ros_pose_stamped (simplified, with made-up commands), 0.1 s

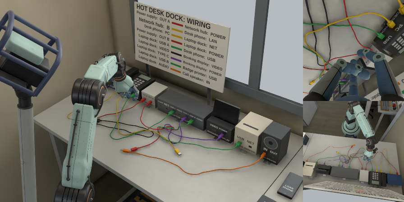R 541 252 108, 28 1 -96, 96 0 28, 29, tips 0 29 102, 17 10 147, -17 10 147. Base. Camera -504 -884 1179, 59 56 -58, 65 -76 -7
pose: {position: {x: 0.5408, y: 0.2520, z: 0.1079}, orientation: {x: 0.699, y: 0.701, z: 0.103, w: 0.098}}
gripper: {position: 0.0287}
thumb: {thumb_x: 0.0000, thumb_y: 0.0285, thumb_z: 0.1022}
index: {index_x: 0.0167, index_y: 0.0096, index_z: 0.1468}
middle: {middle_x: -0.0167, middle_y: 0.0096, middle_z: 0.1465}
base: {forward: 0.0000, left: 0.0000, turn_left: 0.000}

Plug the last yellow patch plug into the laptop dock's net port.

pose: {position: {x: 0.5393, y: 0.2435, z: 0.1079}, orientation: {x: 0.702, y: 0.698, z: 0.103, w: 0.099}}
gripper: {position: 0.0284}
thumb: {thumb_x: 0.0000, thumb_y: 0.0288, thumb_z: 0.1027}
index: {index_x: 0.0163, index_y: 0.0092, index_z: 0.1468}
middle: {middle_x: -0.0168, middle_y: 0.0099, middle_z: 0.1463}
